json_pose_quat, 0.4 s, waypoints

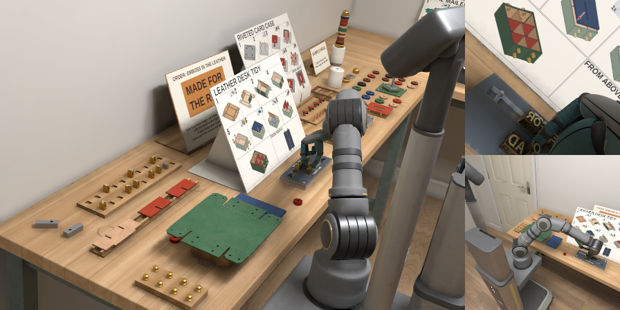R 305 -416 38, -13 7 -99, 99 -5 -13, 3, tips 13 29 105, 14 50 105, 6 38 52. Base. Camera -196 1185 887, 38 -80 -46, -87 -48 12
{"arm": {"position": [0.305, -0.416, 0.038], "rotation": [0.069, -0.723, -0.687, 0.024], "gripper": 0.003, "thumb": [0.013, 0.029, 0.105], "index": [0.014, 0.050, 0.105], "middle": [0.006, 0.038, 0.052]}, "base": [0.000, 0.000, 0.000]}

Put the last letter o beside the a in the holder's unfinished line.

{"arm": {"position": [0.301, -0.413, 0.033], "rotation": [0.020, -0.723, -0.690, -0.026], "gripper": 0.000, "thumb": [0.014, 0.039, 0.101], "index": [0.014, 0.042, 0.102], "middle": [0.006, 0.037, 0.053]}}
